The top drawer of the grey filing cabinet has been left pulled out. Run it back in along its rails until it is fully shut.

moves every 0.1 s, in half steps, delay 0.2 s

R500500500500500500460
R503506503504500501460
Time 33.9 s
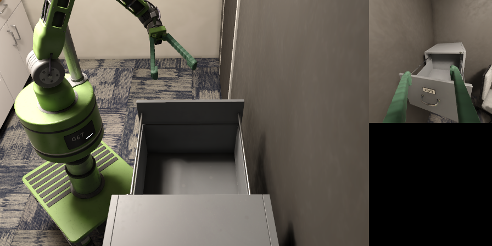C546 R486707522537526411408498461140e397618561

R507514506508498502460
R512528511513498505500
R518544517520496509500
R523552522526496511460
R523556522529496509460
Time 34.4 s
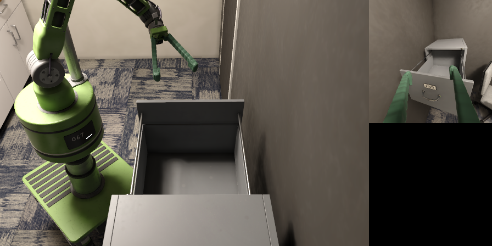C546 R488712524537533413408498460132e397618560

R525560517529494509460
R527562509528494511460
R527562492528492511460
R525560473527492509460
R520554460521492507460
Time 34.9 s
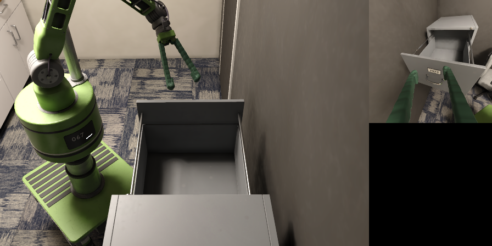C546 R495728528536557426410500456088e399618557

R519544457517492506460
R515532467514494503460
R506518477508496502460
R500510490504498501460
R500504498500500500461
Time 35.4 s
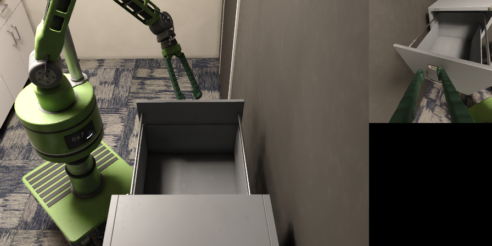C546 R500741517536571439413502451038e401617548

hold
R500500500500500500500
hold
hold
R501500488
